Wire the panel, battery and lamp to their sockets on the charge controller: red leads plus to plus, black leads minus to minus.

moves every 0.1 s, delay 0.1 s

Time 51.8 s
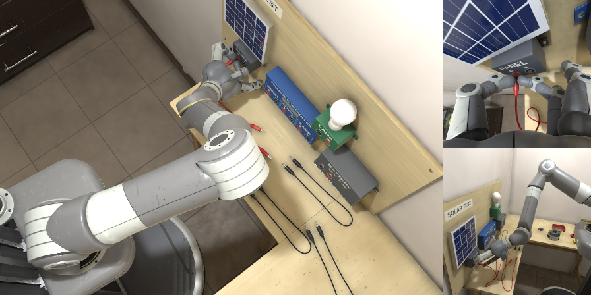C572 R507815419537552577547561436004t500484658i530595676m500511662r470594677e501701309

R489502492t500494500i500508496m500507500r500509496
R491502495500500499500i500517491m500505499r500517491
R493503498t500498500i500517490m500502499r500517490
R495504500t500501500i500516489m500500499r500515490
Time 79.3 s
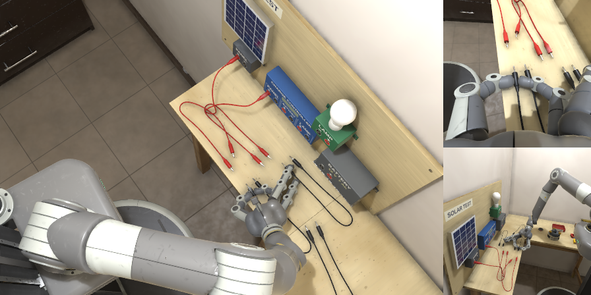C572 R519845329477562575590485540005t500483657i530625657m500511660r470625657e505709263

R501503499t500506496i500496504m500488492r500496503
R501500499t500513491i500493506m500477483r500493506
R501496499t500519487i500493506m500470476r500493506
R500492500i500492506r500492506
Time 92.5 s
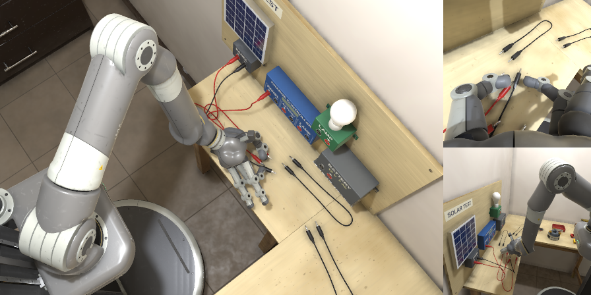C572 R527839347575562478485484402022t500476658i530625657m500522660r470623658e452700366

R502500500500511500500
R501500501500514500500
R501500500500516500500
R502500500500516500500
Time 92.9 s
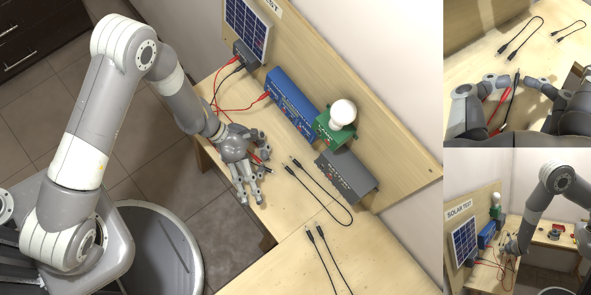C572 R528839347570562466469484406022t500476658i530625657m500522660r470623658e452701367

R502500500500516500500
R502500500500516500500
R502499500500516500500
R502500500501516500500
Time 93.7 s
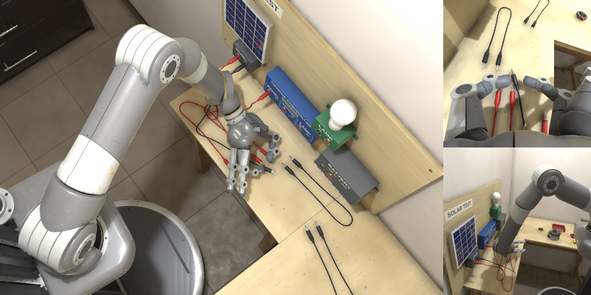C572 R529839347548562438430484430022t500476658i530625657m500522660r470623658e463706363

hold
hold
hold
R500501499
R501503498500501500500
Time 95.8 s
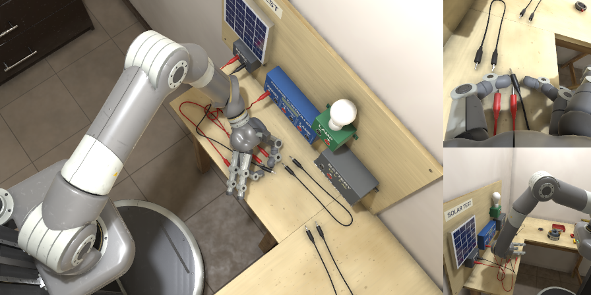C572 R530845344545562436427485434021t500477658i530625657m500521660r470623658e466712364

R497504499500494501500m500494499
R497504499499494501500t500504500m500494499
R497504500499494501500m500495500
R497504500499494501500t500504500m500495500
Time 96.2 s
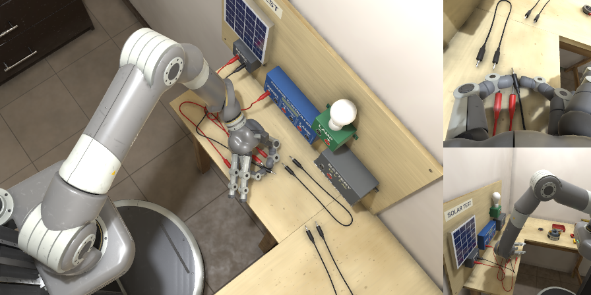C572 R530845344550562440433485428009t500481658i530625657m500514660r470623658e464711365

Rt500504500m500495500
R498504499499498501500t500504500m500495500
Rt500503498i500499501m500494496r500501499
R498503499t500510494i500495504m500482488r500498502
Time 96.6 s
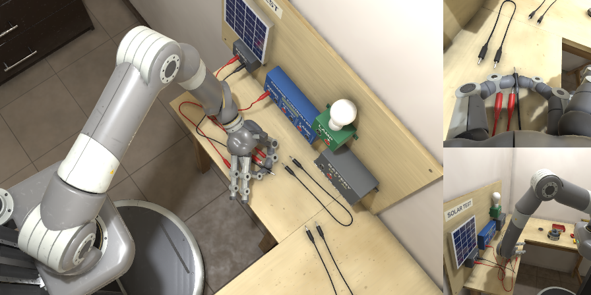C572 R530845344553563443436486425004t500483658i530625657m500511661r470623658e462710365

R498500499t500517488i500493506m500472478r500494505
R498496499t500520486i500492506m500469475r500491507
R498492499499500500500t500522486i500492506m500468475r500491507
R498489498t500519488i500492506m500472480r500493505
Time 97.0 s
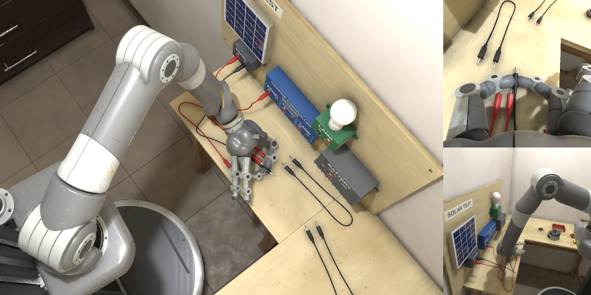C572 R529844344553563443436485425003t500483659i530617663m500510660r470613667e462709365

R497489498t500516489i500492505m500477484r500494504
R498491498t500513492i500492505m500481488r500495503
R499495499t500511493i500492505m500484490r500499500
R500498500i500492505r500503498
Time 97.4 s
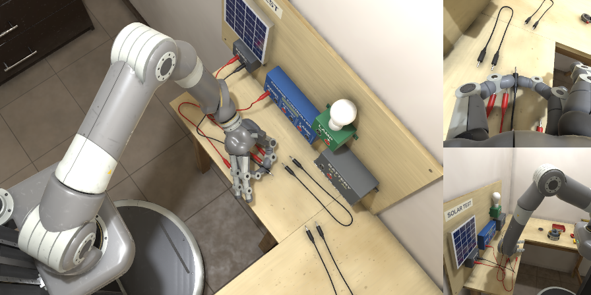C572 R528840343553562442436485425003t500483659i530607669m500510660r470602674e461705364

Ri500492504
Ri500491504
hold
hold
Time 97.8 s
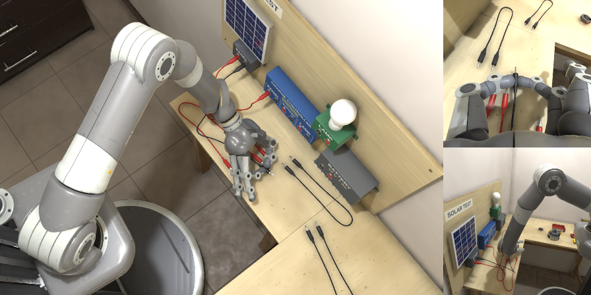C572 R528840343553562442436484425003t500483659i530597675m500510661r470603673e461705364

R498487501501499500500
R496473502502497500500
R494463504504493500500t500512492m500482489r500505497
R494460505505490501500t500511493i500499501m500484490
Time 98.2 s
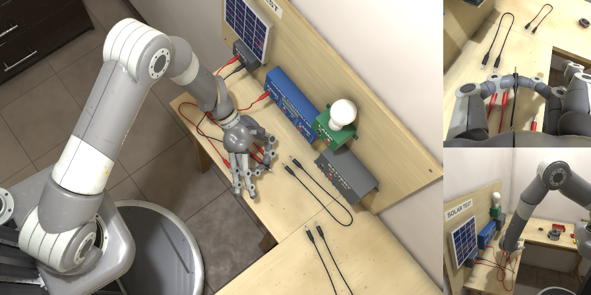C572 R527832344555564446439486422003t500483659i530595676m500510661r470603673e459699362

R496469507505487501500
R499482507505484501500
R501492509505483501500e492481488
R501495510505483502500e496484488
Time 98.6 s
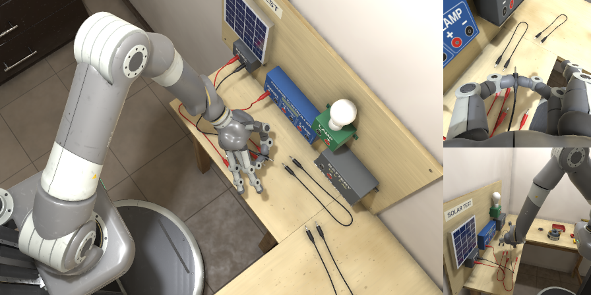C572 R526821348564568464458493410003t500483659i530594676m500510661r470608670e451682355

R499496512505483504500t500512492m500482489
R497496515506484506500t500515490m500479486
R494495518507485507500t500517489m500476484
R494493519508486508500t500518487m500473481
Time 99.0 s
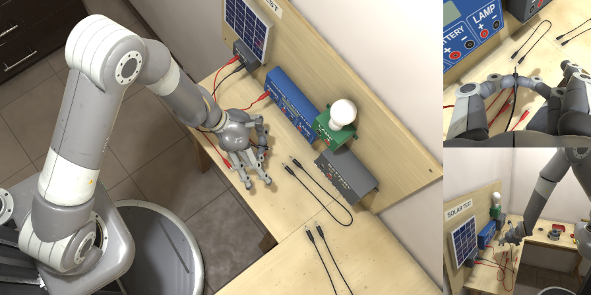C572 R525819355565575487482499402003t500483659i530594676m500510661r470608670e450675349

R493492520510486508500t500520486m500471478
R493493519511487508500t500522484m500468475
R495494516512489506500
R496495513513490505500
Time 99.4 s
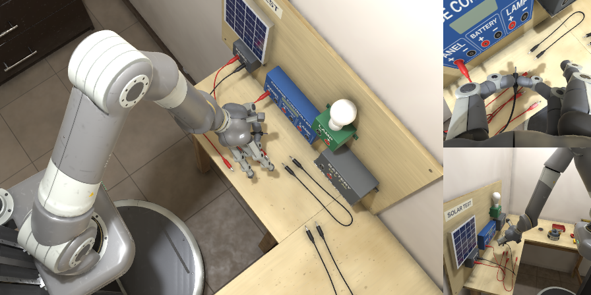C572 R522816364557582510501512401003t500483659i530594676m500510661r470608670e455668337

R497496510513491503500e530496463
R498497507513492502500e530500465
R499497508513492502500
R500498507514492501500
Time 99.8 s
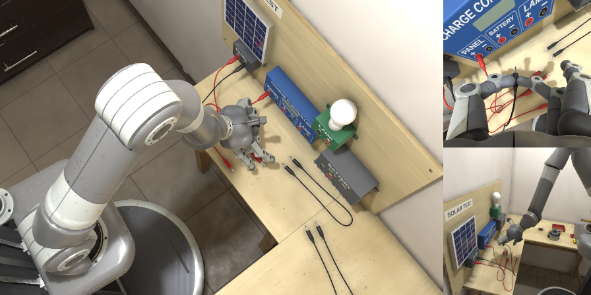C572 R520815368551580532512530405003t500483659i530594676m500510661r470608670e466666322

R501499506516492500500
R501500506517491500500
R503499507517491500500
R505500508517491500500
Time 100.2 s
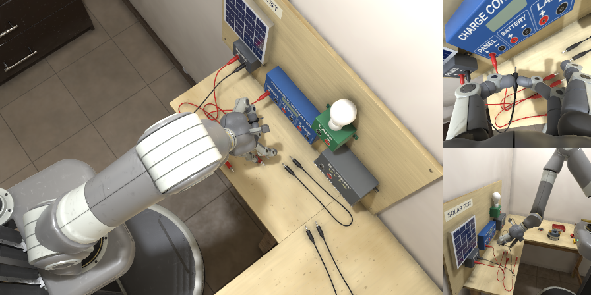C572 R520814372545570555523550417003t500483659i530594676m500510661r470608670e481671305

R507501509518491500500
R510502510517491500500
R513503510515492500500
R514503510511494500500e519530477
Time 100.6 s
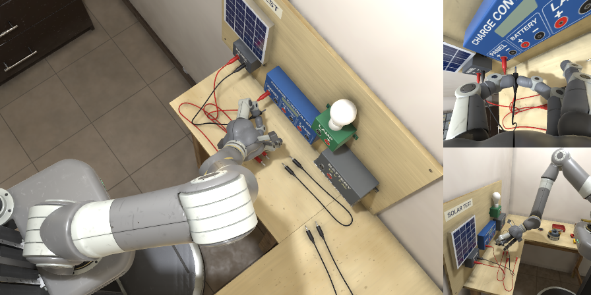C572 R523814376537554575533568435003t500483659i530594676m500510661r470608670e495684287

R513503509507495500500e512522488
R509502506504497500500t500521484m500470477r500499500
R504501502t500518487i500497501m500474482r500498501
Rt500515489i500493503m500479486r500496502
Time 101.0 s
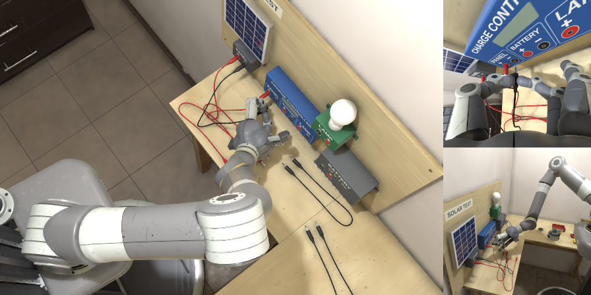C572 R528815380532547582537574443003t500483659i530594676m500510661r470607671e501693280

R500500501t500512492i500495502m500484491r500493504
Ri500499500r500495503
Ri500503499r500496502
hold
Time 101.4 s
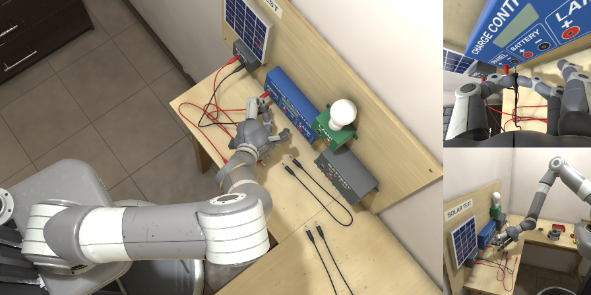C572 R528815380532547582537574443003t500483659i530589678m500510661r470601674e501694280

Ri500504499
hold
R501499501500501501500
R503499502500501502500
R504499504
R505500504499501501500
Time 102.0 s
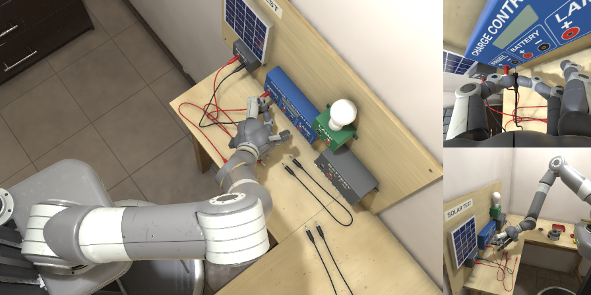C572 R528815380532547582535574443003t500483659i530594677m500510661r470599675e501694280

R505500503
R504499503500500500500
R502499502
R502500501
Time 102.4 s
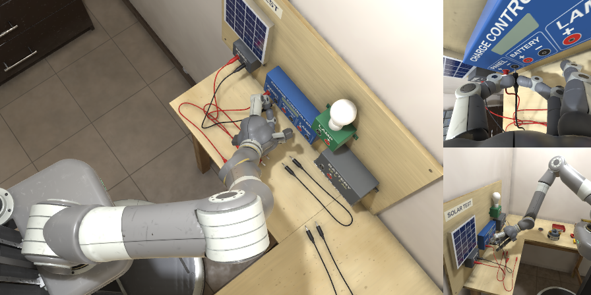C572 R530815382533548581534574442003t500483659i530594677m500510661r470599675e501693281

hold
hold
hold
hold
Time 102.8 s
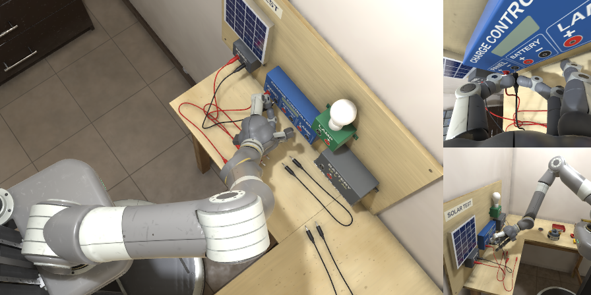C572 R531815382532548581534574442003t500484659i530594677m500510661r470599675e501694281

R503500503
R506500505
R508500506t500512492i500500499m500482489r500499500
R508500505t500514491m500478485
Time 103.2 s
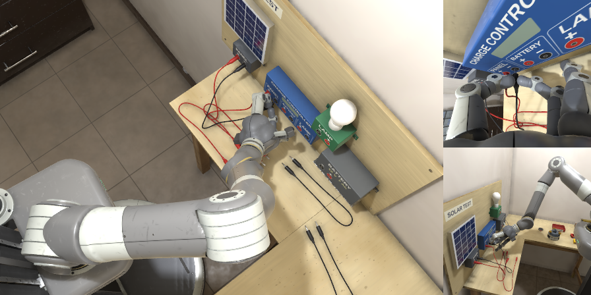C572 R532815383532548581534574442003t500484658i530594677m500510662r470599675e501694282

R507500505t500515490m500475481r500499500
R506500505t500517489i500501500m500472479r500497501
R506501504t500519488m500469476r500497501
R505501504t500520486m500467472
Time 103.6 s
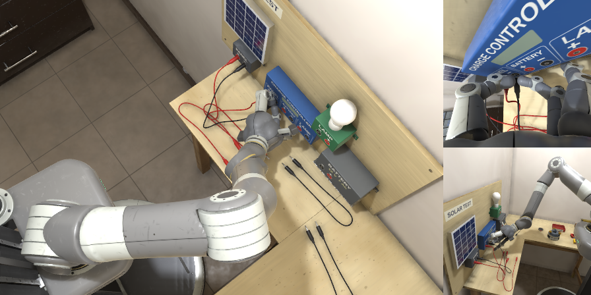C572 R534815385532548581534574442003t500484657i530594676m500511662r470597675e501695282

hold
Rr500499500
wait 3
R502501501t500511494m500481488
R500501499t500500501m500499500e500499502
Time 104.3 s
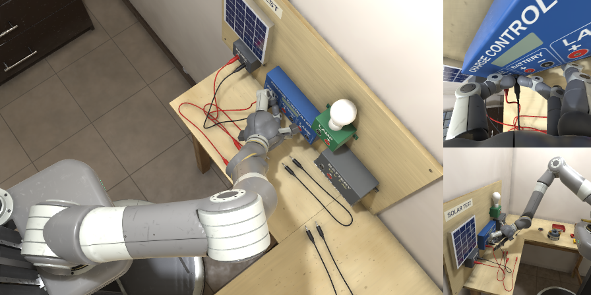C572 R534815385532548581534574442003t500484657i530595676m500511662r470594676e501695282

R497502497501499499500t500498500m500501500e500500501
R494502495t500497500m500503500e501502498
R490502493501498498500t500496499m500505500
R488501492501497497500t500495499i500509496m500508499r500509496
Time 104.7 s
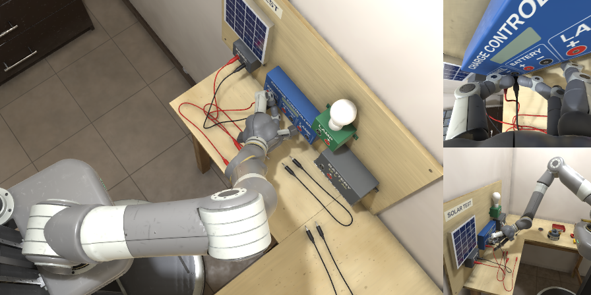C572 R533815384532547582535574443006t500482658i530595676m500511662r470594676e502695282

R488502494501498498500t500498500i500517491m500506499r500516492
R492503498501499499500i500517490m500503499r500517491
R495504501500499499500t500501501i500515490m500500499r500516489
R497503502i500514490r500515489
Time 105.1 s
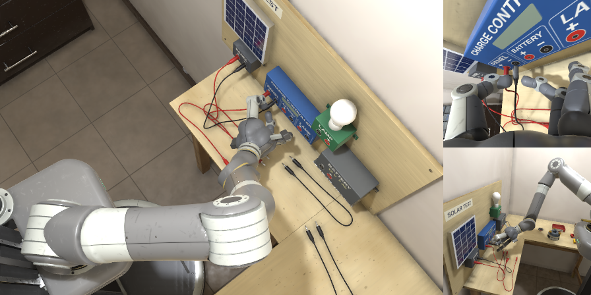C572 R528816381531545584539574445016t500479657i530609669m500518661r470608669e502696280

Ri500511491r500511491
hold
Rr500503497
hold
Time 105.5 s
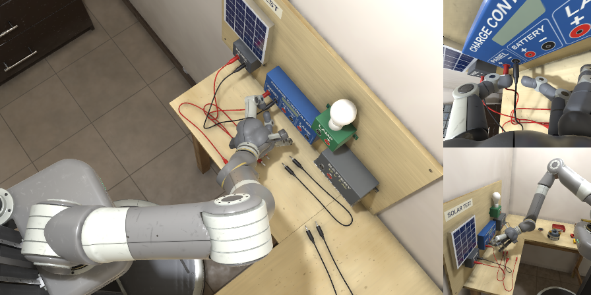C572 R527817382531545584540573445014t500480658i530623658m500518661r470623658e503697281

Rt500504500i500501499m500495500
Rt500505500
Rt500505500m500494500
Rt500504500m500494500
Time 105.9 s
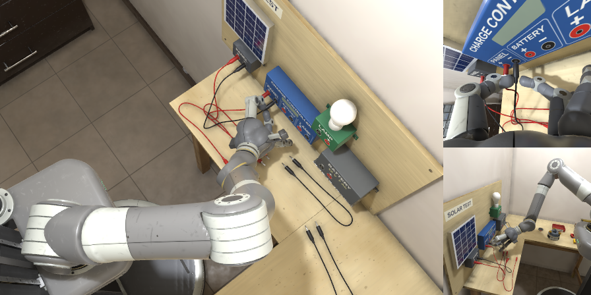C572 R527817382531545584540573445007t500483658i530624657m500514661r470624657e502697281

Rt500499500m500494500
Rt500503497i500499501m500493496r500499501
Rt500513492i500494505m500481487r500496504
Rt500520487i500493506m500472478r500493506
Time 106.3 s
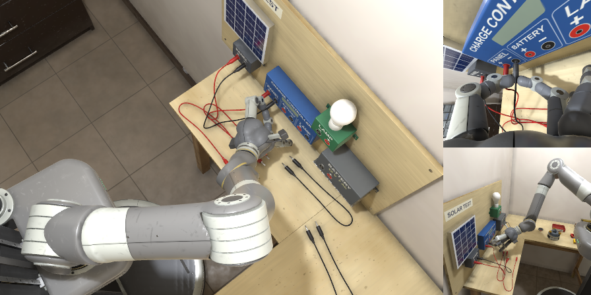C572 R527817382531545584540573445003t500483658i530624657m500510661r470624657e502697281

Rt500523485i500492506m500468474r500492506
Ri500492506r500492506
Ri500492506r500492506
R501501500t500523484i500492505m500467473r500492505
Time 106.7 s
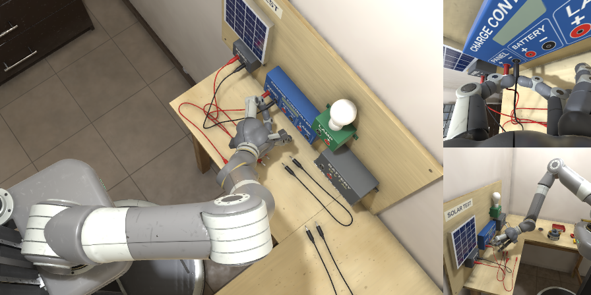C572 R527817382531545584540573445003t500484659i530614665m500510661r470615665e503697281

Ri500492505r500492505
R502501501i500492505r500492505
R504501503i500492505r500492505
R506501504i500492504r500492505
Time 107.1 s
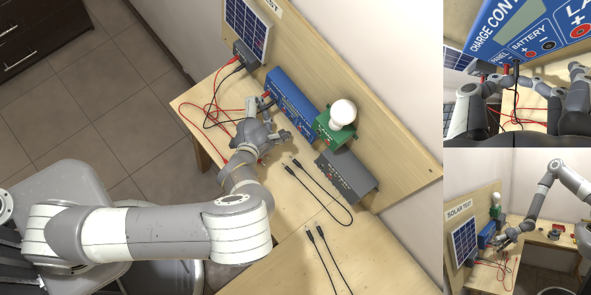C572 R527817382531545584541573446003t500484659i530604671m500511661r470605671e503697281

R508501505i500493503r500493504
R510501507i500494503
R511500508
R512500508
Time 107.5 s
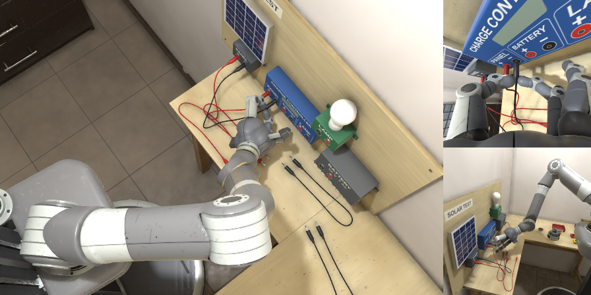C572 R527817382530545584540574446003t500484659i530597675m500511661r470597676e503697281

R512501508
hold
hold
hold
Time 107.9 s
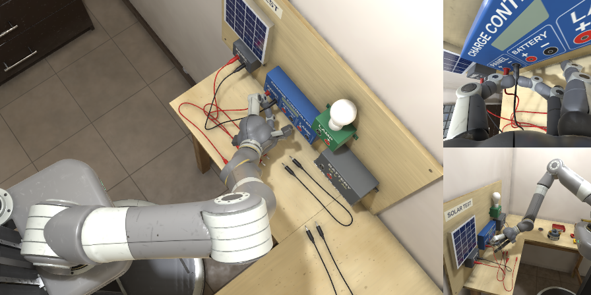C572 R529817384530546584540573445001t500485658i530595677m500509660r470597676e503698282

hold
R503501500m500468476
R500501499t500515490i500508496m500477483r500507496
R499501498t500502496i500517491m500496494r500519488
Rt500493499i500521488m500510499r500520487
R500501499t500492500i500516489m500513500r500518488
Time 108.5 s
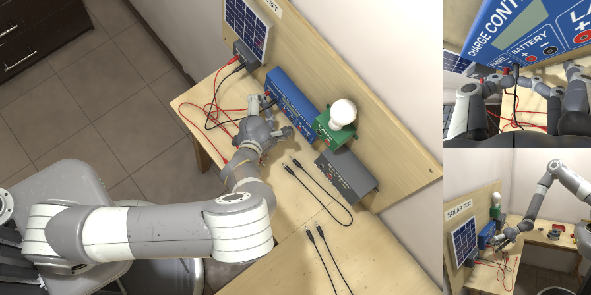C572 R529817384531545584540573445001t500484658i530603673m500509660r470604672e503697281

R499500498t500491501i500512491m500514502r500512490
R491494489499501500500t500495500i500510492m500506501e494489498
R482486480498501499500t500499500e487477495
R475474475497501498500m500499500e478464492
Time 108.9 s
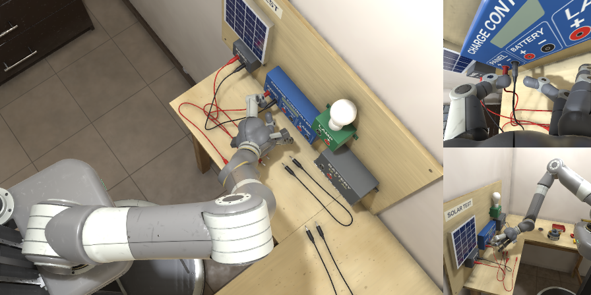C572 R528817381531546583540573444023t500476658i530622659m500522660r470622658e502696281

R474466475496502498500e470455494
R479471479492504496500e464452508
R486481483487506494500e463456523
R493494489485507493500e468467533
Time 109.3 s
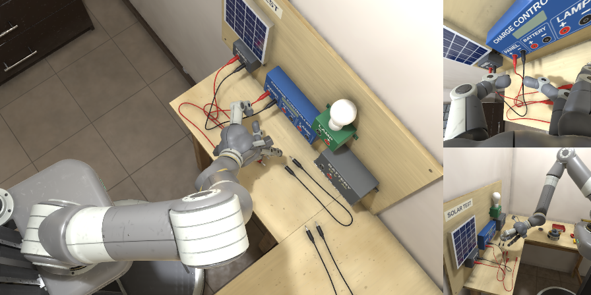C572 R517804370537551578540567437022t500476658i530623658m500522660r470624657e489677280

R499503491484508493500e476479538
R503510492484508493500e482488540
R505514491484508493500
R505522486484509492500
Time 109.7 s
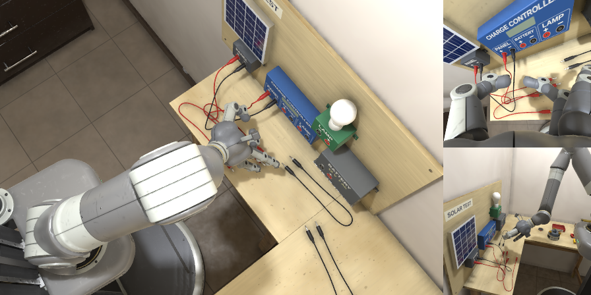C572 R516805365550563560538546420022t500476658i530623658m500521660r470624657e479667295

R505527480484509491500
R504525476484509492500
R503519476484509492500
R501515481484509492500
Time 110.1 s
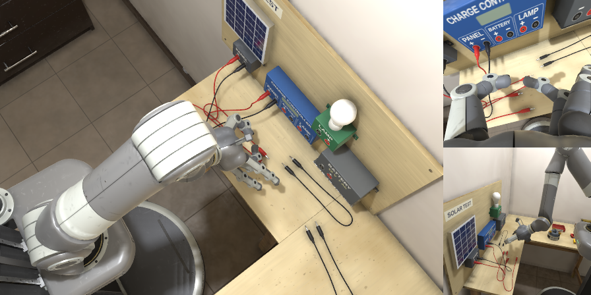C572 R519815356564568537531521407022t500477658i530623658m500521660r470624657e479671311

R501514486484509492500
R501517491484509492500
R501523496484509492500
R500533506487507494500
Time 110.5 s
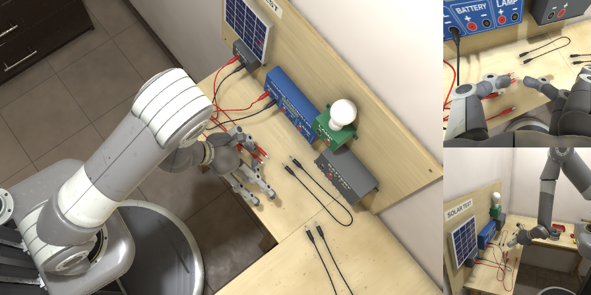C572 R519821348574566513520496402022t500477658i530623658m500521660r470624657e477678328

R498540515490505495500
R496535517493503497500
R496523514497502498500
R498511508499501499500
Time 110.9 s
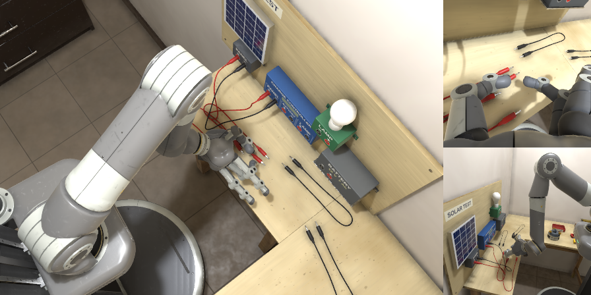C572 R519836352579561497512479403022t500477658i530623658m500521660r470624657e477696347

R499504503
hold
hold
R499505501501500501500
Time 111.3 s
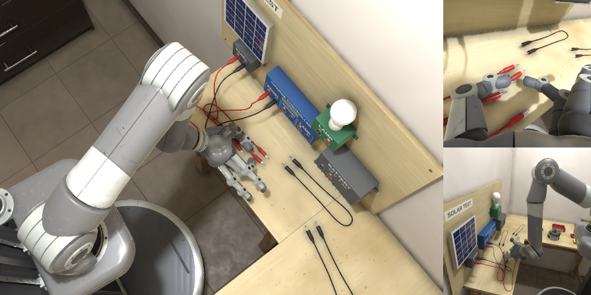C572 R519839354580560495511478403022t500477658i530623658m500521660r470624657e476700350

R499511501
R499513501
R500511500
R503506495
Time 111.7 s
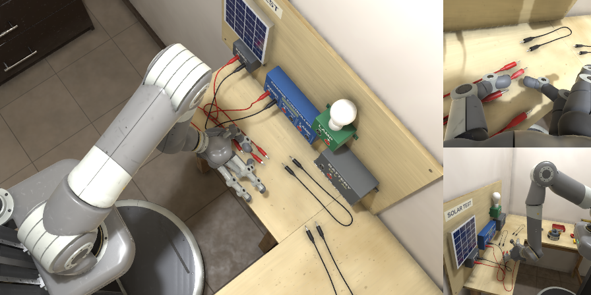C572 R518843355579561496511479403022t500477658i530623658m500521660r470624657e477703351

R507502488e510502492
R512501481
R514501477
R516500475
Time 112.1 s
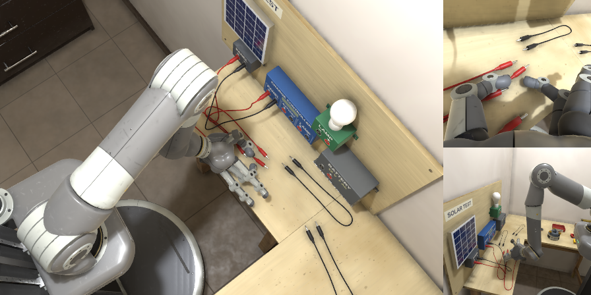C572 R520844352579561496511479403022t500477658i530623658m500521660r470624657e481705349

R517500475500500500500
R516501475t500500501
R516501474
R515500476
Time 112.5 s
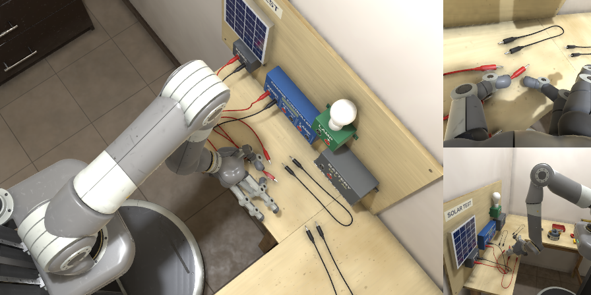C572 R528844340579561496511480403022t500477658i530623658m500521660r470624657e486704343

R515500477
R512501481
R508501486
R504501493
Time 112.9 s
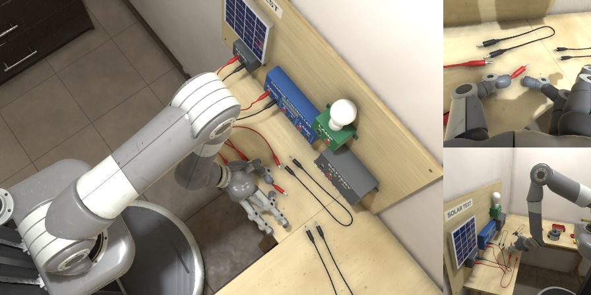C572 R533844331579561496511480403022t500476658i530623658m500521660r470624657e490704337

hold
R501500499
hold
hold
